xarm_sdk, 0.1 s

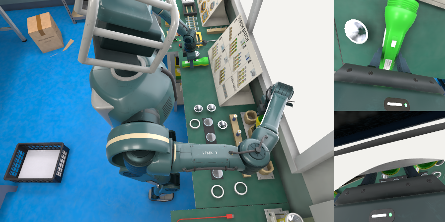R 536 -6 156, 0 -1 -100, 0 -100 1, 66. L 284 489 21, 8 0 -100, 0 -100 0, 38. Base. Camera 148 -432 1007, -3 52 -86, 100 -5 -7
right.set_servo_cartesian([536.4, -6.4, 156.0, 179.5, 0.1, 0.3])
right.set_gripper_position(509)
left.set_servo_cartesian([283.8, 489.2, 20.6, -179.7, -4.3, -0.3])
left.set_gripper_position(294)
base.move(0.0, 0.0, 0.0)

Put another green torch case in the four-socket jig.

right.set_servo_cartesian([533.4, -7.1, 176.9, 179.6, 0.0, 0.2])
left.set_servo_cartesian([284.0, 485.4, 41.7, -180.6, -4.3, -0.7])
left.set_gripper_position(239)
base.move(0.2, -0.1, 0.0)
